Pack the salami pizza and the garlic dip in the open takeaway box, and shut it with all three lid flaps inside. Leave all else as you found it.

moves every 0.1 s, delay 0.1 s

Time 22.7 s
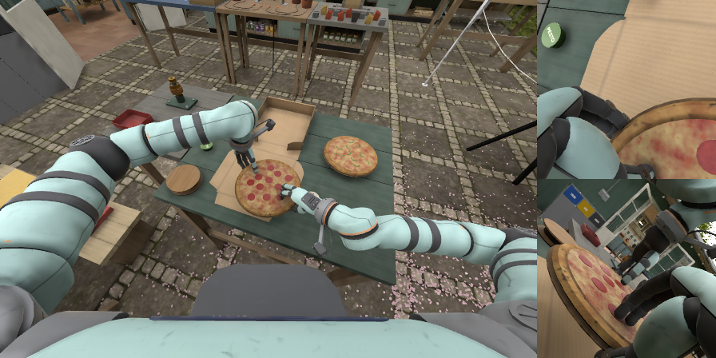C556 R514617310466587535439451562033t513513605i518556604m503561605e617588268 L486618339535587464560450438029t513481604i518438606m504440605e418568306

B492490511
R500497498 L500499497 B486483518
L503498496501500501500 B480477525
B475471532
R502497497500500500500 B471465538
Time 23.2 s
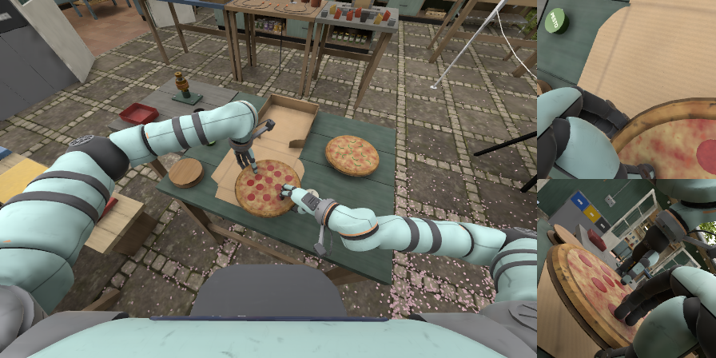C557 R515617309466587535439451562033t513513605i518556604m503561605e618588266 L487618338535586464560449438029t513481604i518438606m504440605e419567305

B467460543
B464456548
B462452552
B460449554
B458448556
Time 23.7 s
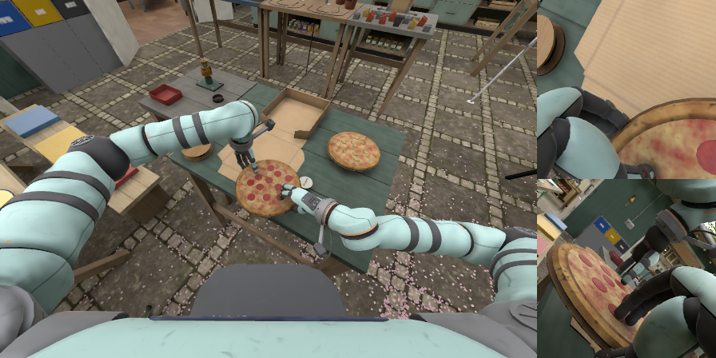C556 R514617310466587535439451563033t513513605i518557604m503561605e619588268 L487618339535586464560450438029t513481604i518438606m504440605e420568302

B458447557
B458447557
B459448555
B460451553
B462454550
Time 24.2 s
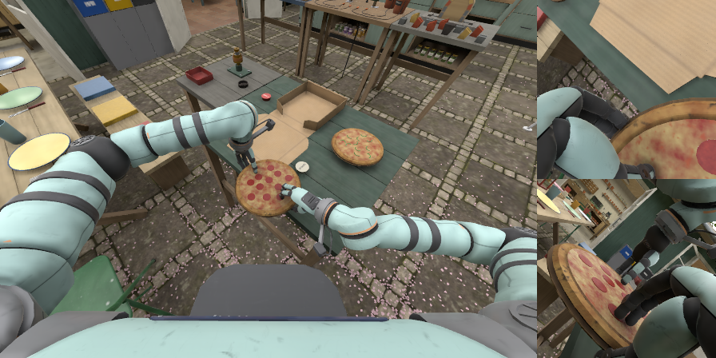C556 R514617310466587535439451562033t513513605i518557604m503561605e618588269 L486618339535586464560450438029t513481604i518438606m504440605e419568303

B466458546
B470462541
B473467535
B478473529
B483480522
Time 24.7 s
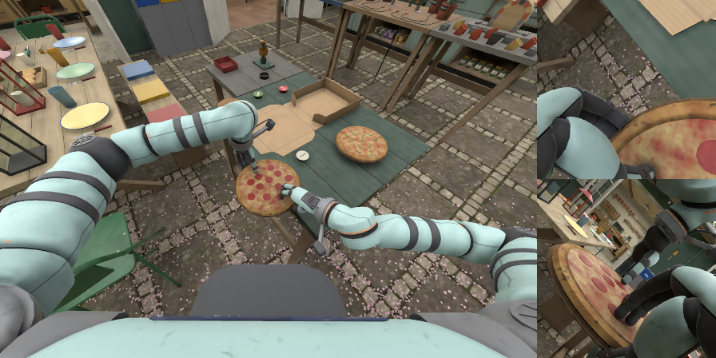C556 R514617310466587535439451563033t513513605i518556604m503561605e617588269 L486618340535587464560450438029t513481604i518438606m504440605e418568305

B488487515
B494494507
B499497502
B500496502
B499493504
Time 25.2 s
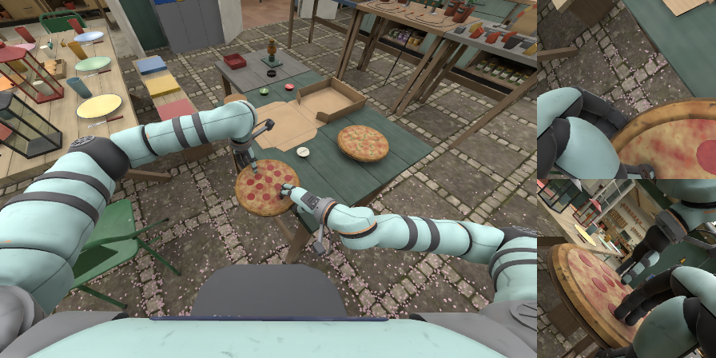C556 R514617310466587535439451563033t513513605i518557604m503561605e617588269 L486618340535586464560450438029t513481604i518438606m504440605e419568307

B499489507
B498485509
B498482511
B497478513
B497475515
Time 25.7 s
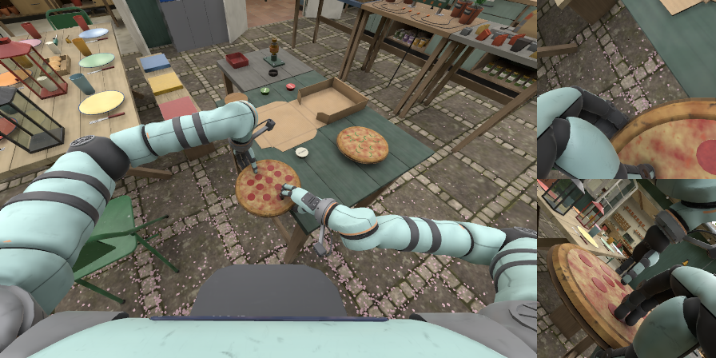C556 R514617310466587535439451562033t513513605i518556604m503561605e618588269 L486618339535586464560450438029t513481604i518438606m504440605e419568306

B497472517
B497468520
B496464522
L501499498 B495461523
B495458525
